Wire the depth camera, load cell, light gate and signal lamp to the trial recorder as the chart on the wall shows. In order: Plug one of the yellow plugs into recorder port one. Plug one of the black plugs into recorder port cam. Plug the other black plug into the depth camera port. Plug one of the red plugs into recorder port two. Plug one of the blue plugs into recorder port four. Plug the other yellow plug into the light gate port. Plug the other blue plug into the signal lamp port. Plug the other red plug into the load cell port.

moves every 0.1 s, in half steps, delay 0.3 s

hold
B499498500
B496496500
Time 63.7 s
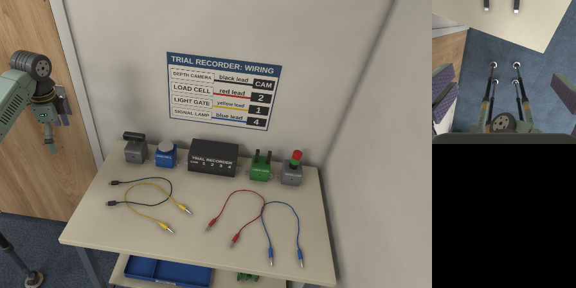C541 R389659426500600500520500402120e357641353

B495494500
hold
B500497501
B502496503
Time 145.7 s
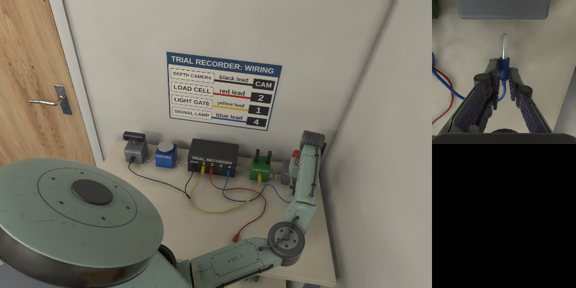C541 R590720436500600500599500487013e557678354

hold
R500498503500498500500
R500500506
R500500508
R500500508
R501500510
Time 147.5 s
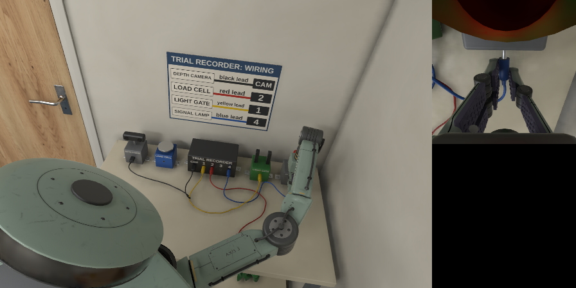C541 R590720442500600499599500488013e555679362

R502500517
R502500520
R502500523
R502500523
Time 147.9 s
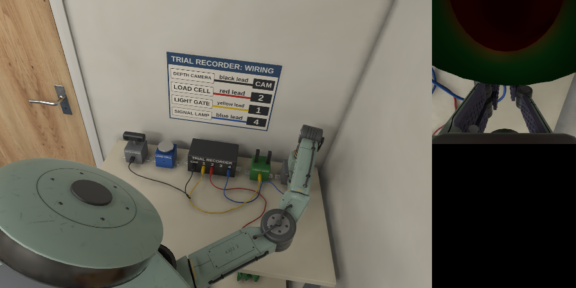C541 R591720444499600499599500488013e554679365

R501500518
R501498510e494490508
R500498503
R500498500
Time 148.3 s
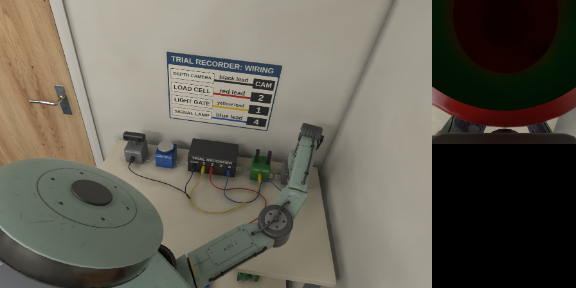C541 R591720447500600500599500487013e553679367

R499498499
hold
hold
R499498499500498500510
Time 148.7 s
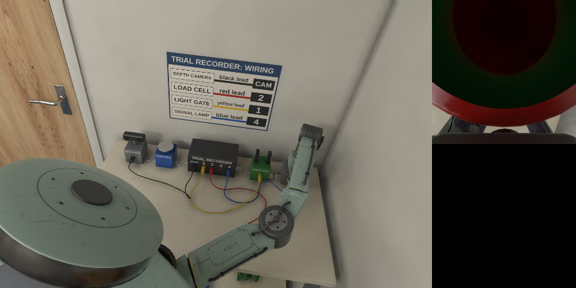C541 R591720447500600501599500487013e553678367

hold
hold
hold
R500500500
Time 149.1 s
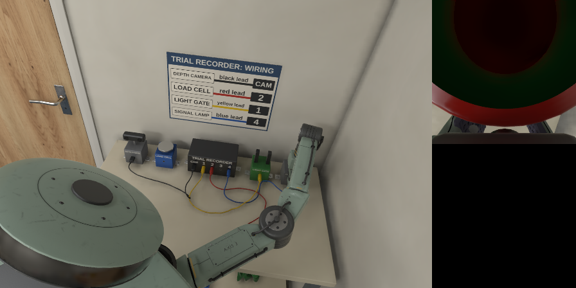C541 R591720447500600501599500488014e553678366

R496482496
R489462491499498499510
R471454472499478499500
R451460453500452500500
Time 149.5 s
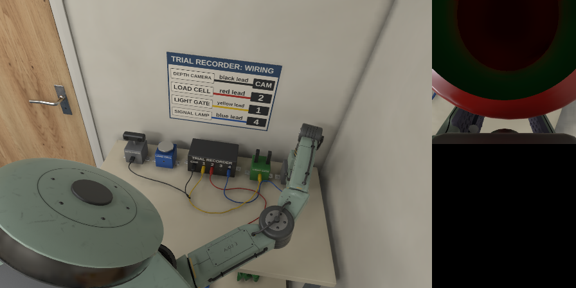C541 R591720446500600501599500488023e553678366

R440476441499434501500e525492415
R440488441499424501500e519486420
R444498448499422501500e511480430
R447500448499418501500e510488437
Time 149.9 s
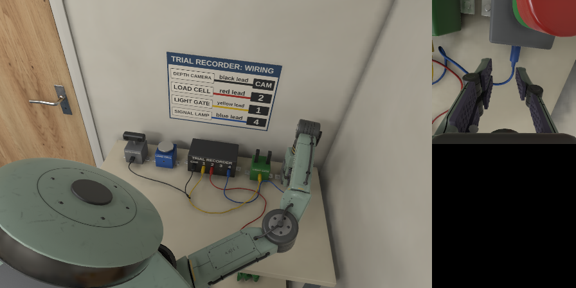C541 R585712441501600500600499504033e555675359

R450502451497418503500e508500444
R452502454498418504500e506500451
R454500456500420503500e501486450
R454500456499418501500e499488452
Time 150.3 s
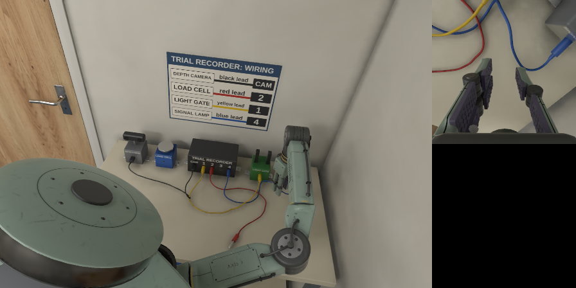C541 R573711430502600500583499555033e558672344

R454500456499418501500e502502458
R456500459499420501500e502506460
R455500457499420501500e496490457
R454500456499420501500e496494457
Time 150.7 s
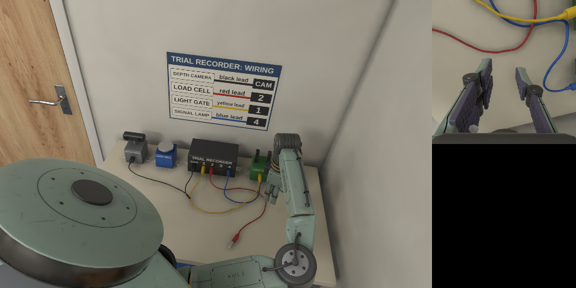C541 R564711421501600500540499592033e558670333

R452500454499420501500e500510459
R451502453500422503500e495500456
R448502450499424501500e492492453
R443506447499424501500e496508457
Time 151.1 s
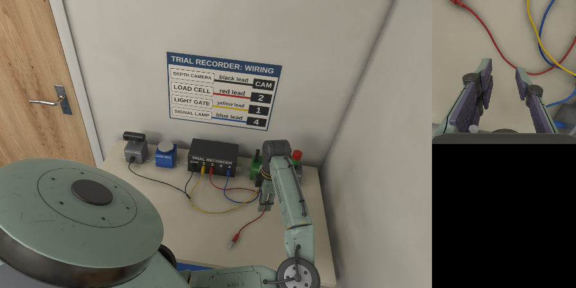C541 R554711412501600500483500599033e558669324

R446514450499434501500e499520460
R454526456499446501500e492502459
R470530470499466501500e491494470
R485532484499484501500e496502484
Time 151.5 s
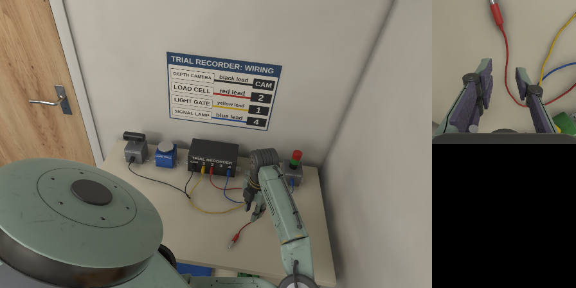C541 R543711402501600500434500575033e557670315

R496524496
hold
hold
hold
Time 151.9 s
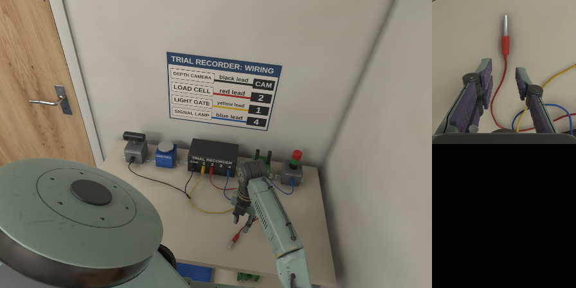C541 R536717395501600500416501554033e556671308

R493512493
R488524484
R485536481
R487540482501500501489
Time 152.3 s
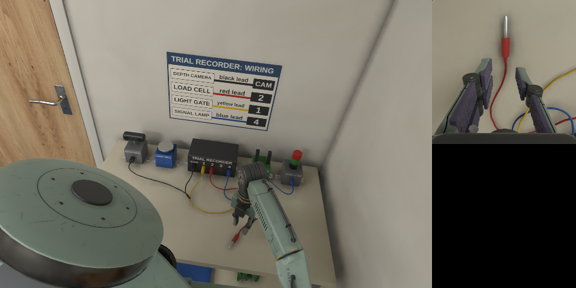C541 R536719395500600500416500554033e556672308

R492536488e499516484
R497528494
hold
R500506500
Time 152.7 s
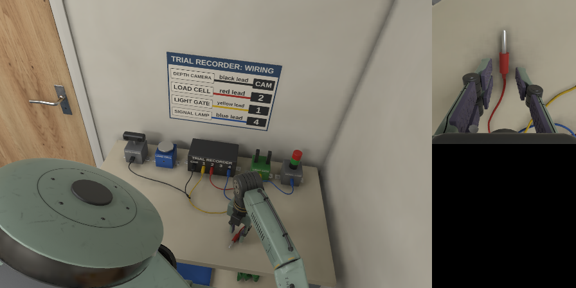C541 R533726391500600500416500554031e556676305

hold
R500500500500500500478
hold
hold
hold
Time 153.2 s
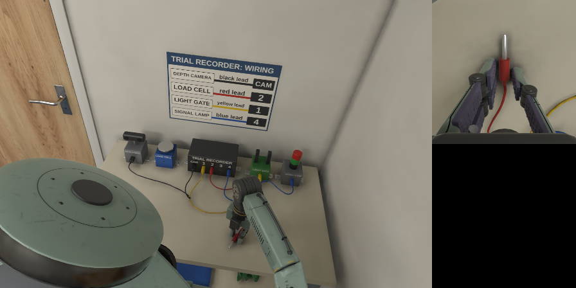C541 R533729391500600500416500554022e556677304

hold
hold
hold
hold
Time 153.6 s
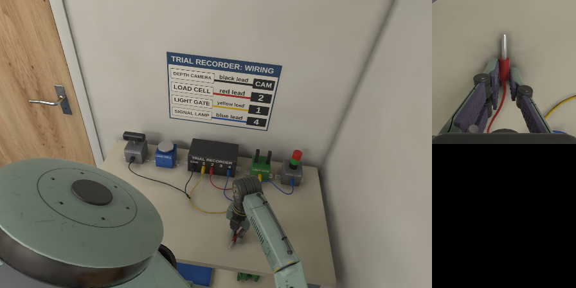C541 R533729391500600500416500554013e556677304

hold
hold
R499478501500504500500
R496452504499510499500
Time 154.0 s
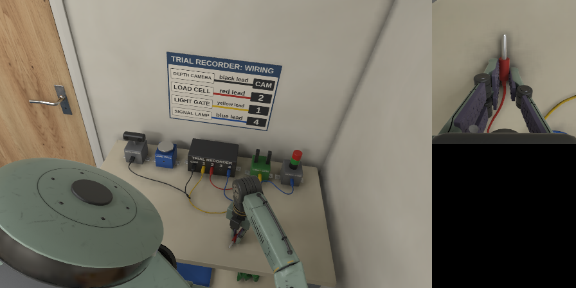C541 R533729391500600500416500554012e556677304

R482426513499528499500e491444522
R465418527499544501500e486424535
R446434542500558500500e486424553
R428458552500566500500e498452572
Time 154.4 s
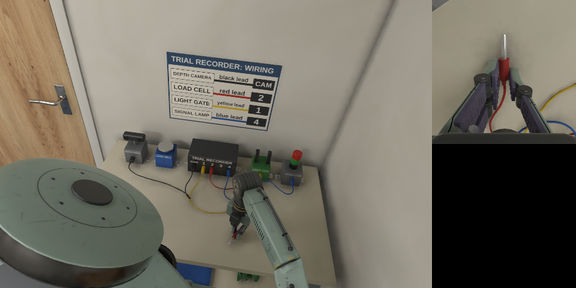C541 R533722391500600500419500558012e556675304

R421482559500572500500e506476587
R423494558501574501500e512502595
R427500554501574501500e507506594
R428500552501574501500e500504592
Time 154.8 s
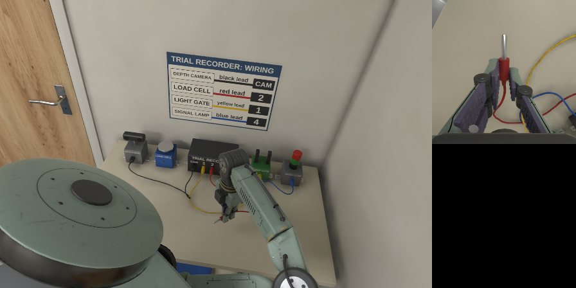C541 R521710400501600500450501587013e554661315

R431500552500574500500e493500590
R431500552500576500500e488500590
R431500552501578501500e484502588
R430500551503578500500e481506588
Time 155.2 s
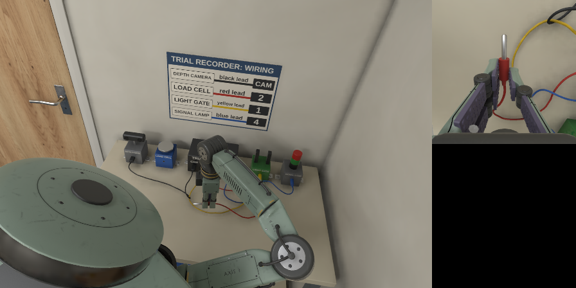C541 R506710412500600500500500600012e555660335

R430500551503576500500e475506588
R430502551500576500500e472506585
R431500552500576500500e464498582
R428500555501574501500e460504583
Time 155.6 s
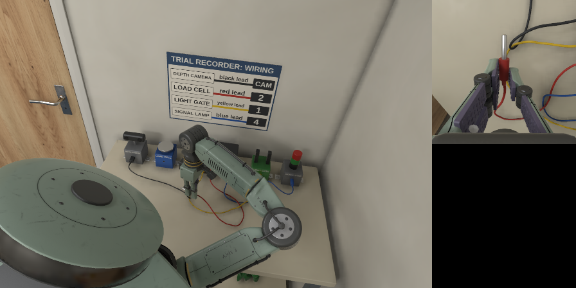C541 R491710422500600500552500585012e552661354

R424500556503574500500e451498580
R423502558501572501500e448510583
R424508562501570501500e441504578
R428520566501564501500e439502570
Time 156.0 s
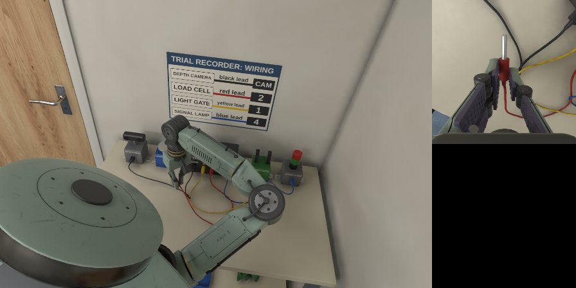C541 R477710434500600499588500547012e544661372

R445532561501552499500e449520563
R464542552501538499500e468540551
R484542539501522501500
R496534525501510501500
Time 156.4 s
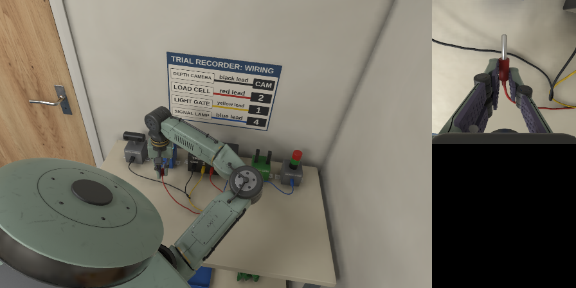C541 R461713447500600499600500501012e532661388

R502516511
R503506503
hold
hold
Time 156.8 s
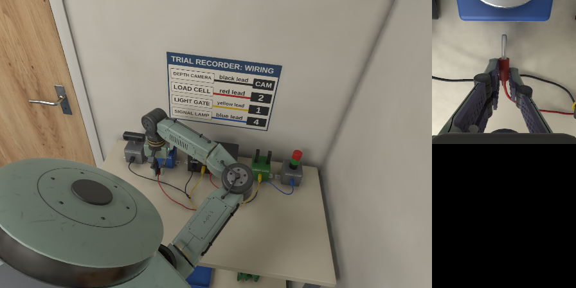C541 R458720454500600499599500487012e527668396

hold
R500498503
R500498506
R501500507
R501500507
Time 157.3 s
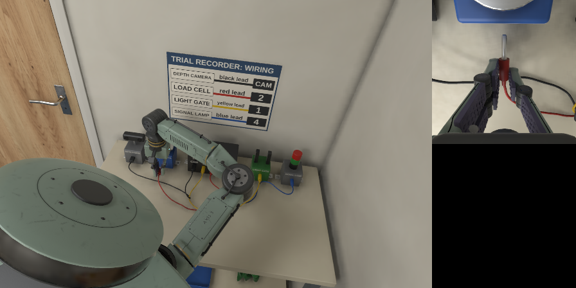C541 R459720454500600500599500487013e527668396

R502500509
R501500510
R501500510
R500500511
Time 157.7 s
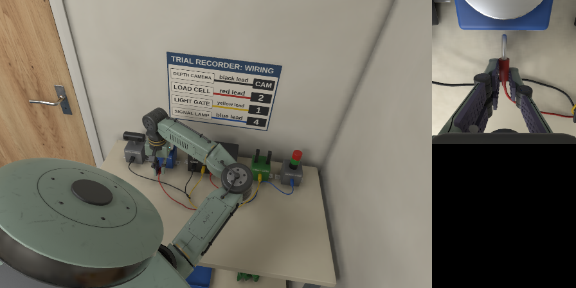C541 R459720456500600500599500487013e527668397

R502500511
R502500511
R502500511
R502500511
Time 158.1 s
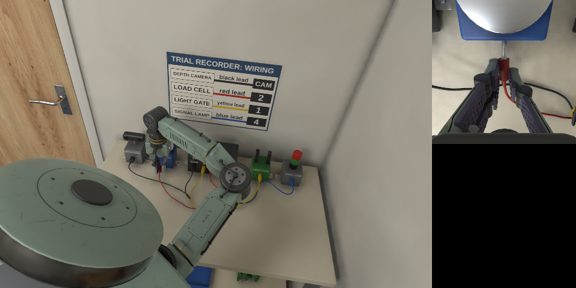C541 R459720458500600499599500487013e526669398

R502500511
R502500514
R502500514
R502500514
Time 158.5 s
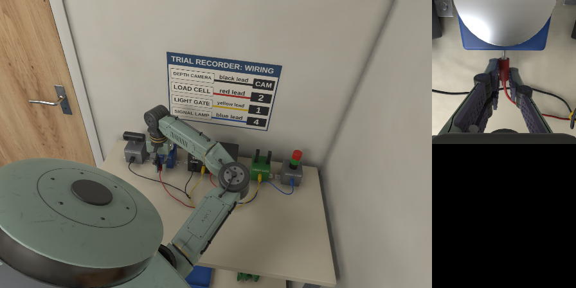C541 R459720460500600499599500487013e525669399

R502500514
R504500516
R503500519
R505500523
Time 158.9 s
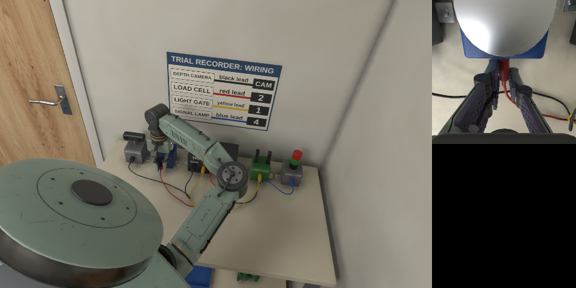C541 R459720462500600499599500487013e524670400

R505500526506502500500
R503500519
R502500509e499492499
R501500501
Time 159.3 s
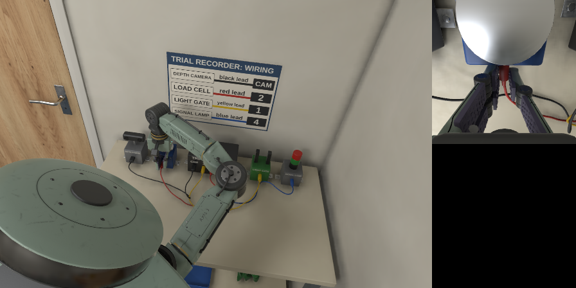C541 R460720464500600499599500487013e523670401

R501500499
hold
R500498497
hold
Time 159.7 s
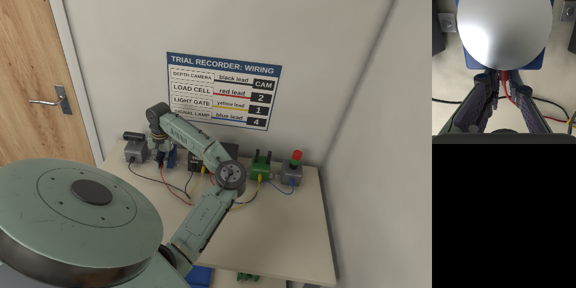C541 R460720465500600500599500487013e523669401

hold
R500500500
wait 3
R501500499500500500510
hold
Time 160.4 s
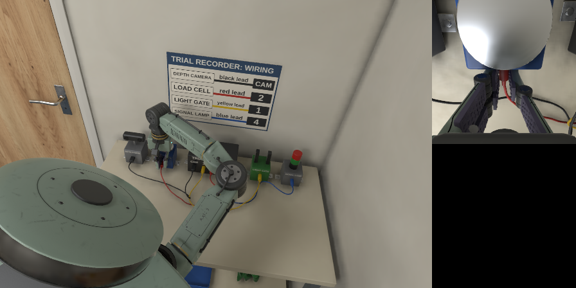C541 R460720465500600500599500487013e523669400

hold
hold
R499494501
R499476499
R498450491
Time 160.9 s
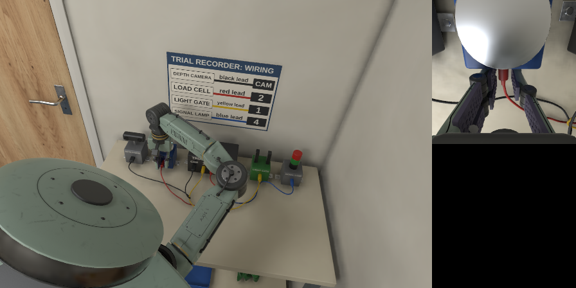C541 R460720464500600500599500487023e523669400

R495422474
R493410454499500499540e500450476
R492412429499500499540e510446464
R488428410500500500540e520452457
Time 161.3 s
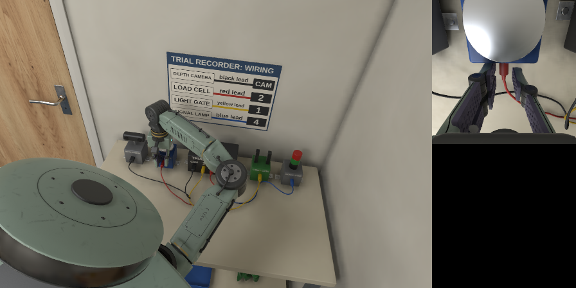C541 R460715464500600500599500487023e522667400

R487436398500500500540
R487446400497500500540
R488456413497500500540
R492464429497500500540
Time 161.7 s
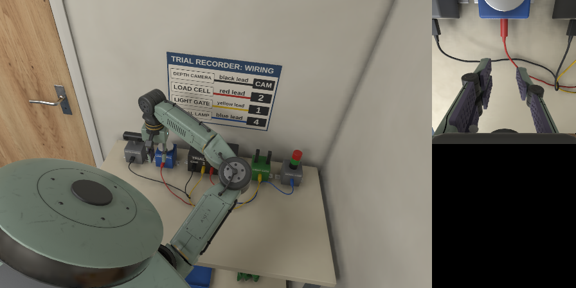C541 R458698450500600501599500487039e525657393

R494474449497500500540
R496484466497500500540
R498492483499500501537
hold
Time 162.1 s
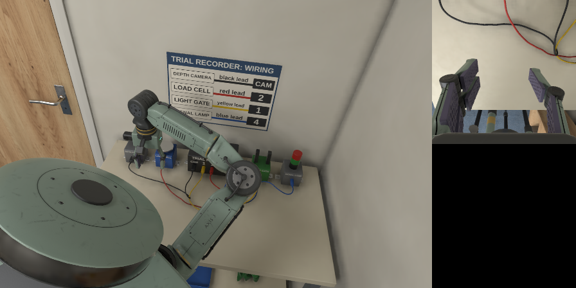C541 R455688432500600501599500487074e529652385

hold
hold
hold
hold
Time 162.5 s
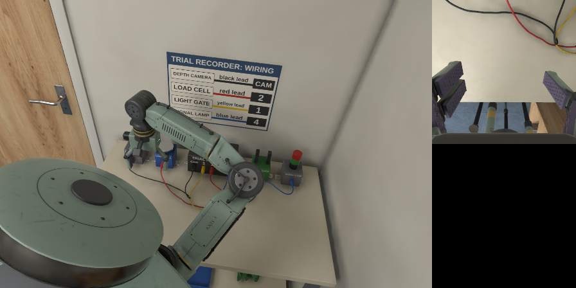C541 R455686428500600500599500487109e530651383

hold
hold
hold
hold
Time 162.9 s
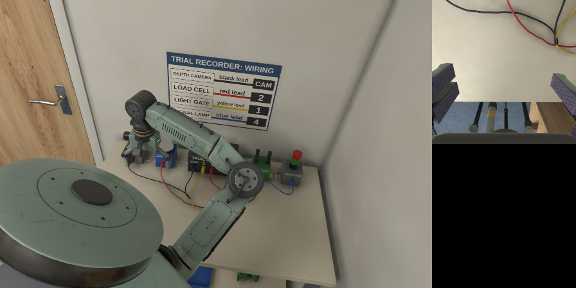C541 R455686428500600500599500487120e529651384

hold
hold
hold
hold
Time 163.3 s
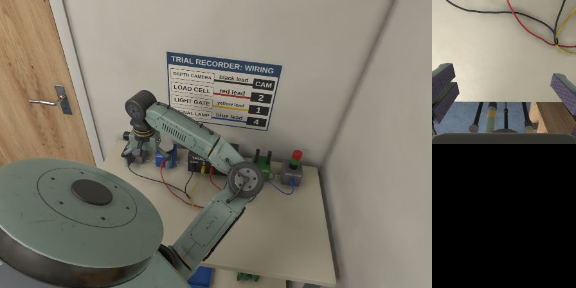C541 R455686428500600500599500487120e529651384

hold
hold
hold
hold
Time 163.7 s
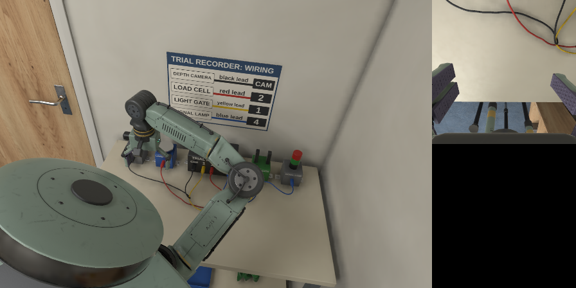C541 R455686428500600500599500487120e529651384

done
